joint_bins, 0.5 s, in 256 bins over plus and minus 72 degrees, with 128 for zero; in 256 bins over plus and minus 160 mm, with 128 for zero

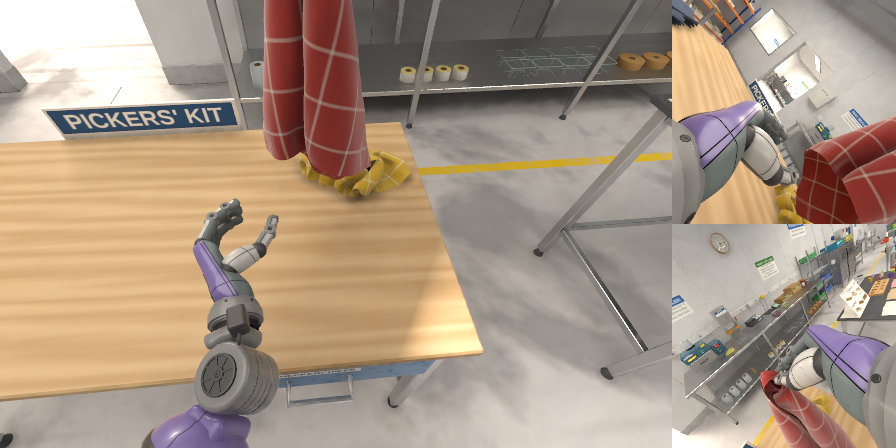R joints 127 18 -66 99 43 -116 142, 542 -30 1431, 77 36 -53, 42 -91 0, 0, tips 17 42 125, 22 55 126, 6 48 123, -12 47 122. L joints -2 10 -28 125 -74 -40 159, 432 93 1020, 88 -47 0, -47 -88 0, 50, tips 15 -15 124, 21 -79 126, 4 -79 125, -13 -80 121. Torso joints 498. Base. Head -5 52. Camera 122 -6 1385, 61 -5 -79, -9 -100 0

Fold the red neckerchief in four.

137 134 114 133 133 138 125 0 128 128 128 128 128 128 128 128 128 128 128 128 129 134 131 126 130 136 137 98 128 120 127 128 134 127 128 130 128 128 132 128 128 128 128 128 128 128
